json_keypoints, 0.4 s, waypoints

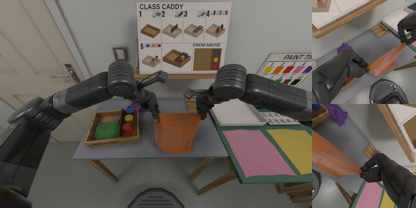R 400 -203 241, -20 -15 -97, 98 5 -21, 0, tips 14 39 125, 24 47 125, 7 49 126, -10 43 56, -22 42 50. L 388 0 262, -27 -31 -91, -96 14 24, 0, tips 16 -39 126, 25 -49 125, 7 -49 127, -10 -43 56, -22 -42 51. Base. Head 0 42. Camera 94 -1 611, 72 0 -70, 0 -100 0
{"right": {"points": [423.5, -184.8, 357.3, 390.0, -203.7, 243.2, 409.5, -202.7, 239.0], "thumb": [13.8, 38.6, 125.1], "index": [24.4, 47.3, 124.8], "middle": [7.0, 49.2, 125.8], "ring": [-10.5, 43.1, 55.8], "little": [-21.9, 41.7, 50.4]}, "left": {"points": [420.7, 36.6, 372.0, 378.6, 1.2, 264.8, 397.8, -1.5, 260.0], "thumb": [15.8, -38.9, 125.7], "index": [24.8, -48.9, 125.3], "middle": [6.9, -49.2, 126.8], "ring": [-10.0, -42.8, 56.0], "little": [-21.7, -41.6, 51.1]}, "base": [0.0, 0.0, 0.000], "head": [-0.001, 0.732]}

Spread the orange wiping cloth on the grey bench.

{"right": {"points": [422.0, -205.9, 358.1, 388.4, -224.8, 244.0, 407.9, -223.7, 239.8], "thumb": [16.1, 52.6, 120.6], "index": [22.3, 42.6, 123.0], "middle": [5.9, 43.6, 122.9], "ring": [-10.7, 43.4, 55.6], "little": [-21.4, 41.7, 50.3]}, "left": {"points": [415.7, 15.0, 377.4, 373.6, -20.4, 270.2, 392.8, -23.1, 265.5], "thumb": [16.1, -53.3, 121.2], "index": [22.4, -42.8, 123.2], "middle": [5.7, -41.8, 123.0], "ring": [-10.2, -43.1, 55.9], "little": [-21.0, -40.8, 51.8]}, "base": [-0.1, 0.0, 0.000]}
